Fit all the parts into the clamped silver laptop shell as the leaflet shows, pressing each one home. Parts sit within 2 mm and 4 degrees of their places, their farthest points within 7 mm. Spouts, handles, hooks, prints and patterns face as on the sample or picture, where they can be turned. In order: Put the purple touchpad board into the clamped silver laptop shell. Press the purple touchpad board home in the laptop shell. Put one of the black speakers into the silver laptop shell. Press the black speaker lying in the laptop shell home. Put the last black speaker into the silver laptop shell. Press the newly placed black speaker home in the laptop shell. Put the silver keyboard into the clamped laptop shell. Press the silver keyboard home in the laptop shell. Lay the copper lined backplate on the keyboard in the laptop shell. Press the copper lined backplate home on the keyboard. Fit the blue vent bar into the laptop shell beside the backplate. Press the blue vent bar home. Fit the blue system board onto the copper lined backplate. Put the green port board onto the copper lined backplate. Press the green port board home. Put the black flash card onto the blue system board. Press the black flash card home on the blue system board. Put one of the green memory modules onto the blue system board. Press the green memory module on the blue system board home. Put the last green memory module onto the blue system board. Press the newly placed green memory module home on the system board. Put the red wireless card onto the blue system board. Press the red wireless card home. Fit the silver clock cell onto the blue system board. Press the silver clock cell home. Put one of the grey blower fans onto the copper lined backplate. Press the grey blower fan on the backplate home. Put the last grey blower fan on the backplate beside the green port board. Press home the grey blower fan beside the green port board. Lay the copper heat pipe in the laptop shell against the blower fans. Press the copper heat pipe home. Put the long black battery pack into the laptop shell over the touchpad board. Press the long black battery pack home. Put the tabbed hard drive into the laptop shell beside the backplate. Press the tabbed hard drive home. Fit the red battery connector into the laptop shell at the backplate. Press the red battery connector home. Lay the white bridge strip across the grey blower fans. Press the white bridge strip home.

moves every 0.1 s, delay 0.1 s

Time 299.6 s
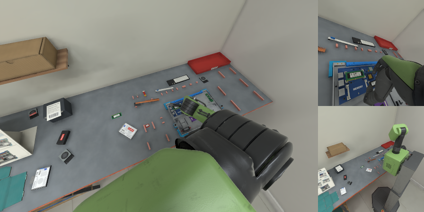C559 R539654339501600502536497593023t516520606i517573607m506544574r490540566e591609275

R498500501 B492499574
B491499577
B491499577
B492500573
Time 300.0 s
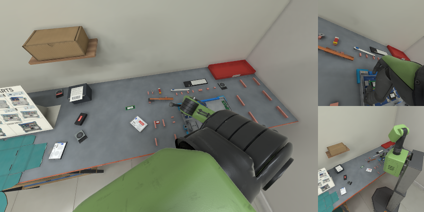C559 R539654340501600502536498593023t516520606i517574607m506544574r490540566e590609275

B493500566
R500500500 B494500555
B495500542
R501500499 B497500527
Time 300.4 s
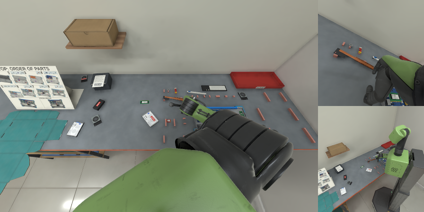C559 R539654340501600502536498593023t516520606i517574607m506544574r490540566e591609274

B499500513
R501500499 B504500511
B511500524
R499500501 B519501543
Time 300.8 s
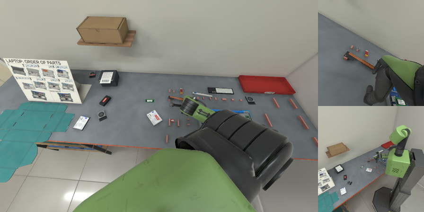C559 R539654340501600502536497593023t516520606i517573607m506544574r490540566e591609273

B526501558
R497501502 B530502566
B531502569
B530502567
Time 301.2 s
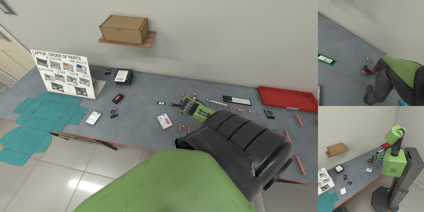C559 R539654339501600502536498593023t516520606i517574607m506544574r490540566e589609276

B526501558
B521501546
B513501529
hold
